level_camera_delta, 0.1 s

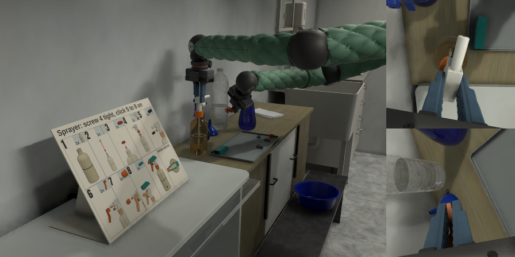R 191 389 1670, -12 70 70, 59 62 -52, 7. L 26 307 1487, 0 100 1, 76 0 -65, 17. Base. Camera 535, 0 28 96, 100 0 0

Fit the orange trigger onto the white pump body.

R475470469497526541493 L500499500500500500483 B500500500
